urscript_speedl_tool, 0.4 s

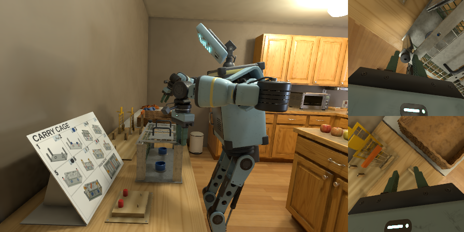R -77 151 1535, -42 87 28, 56 1 83, 40. L 40 234 743, 0 100 1, -43 -1 90, 35. Base. Camera 1270, 1 17 98, 100 -5 0

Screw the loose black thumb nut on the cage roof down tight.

speedl(in_tool([0.000, 0.000, 0.000, 0.00, 0.00, 0.00]), a=5) # right
rq_move(161) # right
speedl(in_tool([0.000, 0.001, 0.000, -0.02, 0.00, -2.04]), a=5) # left
rq_move(174) # left
set_base([0.000, 0.000, 0.000])
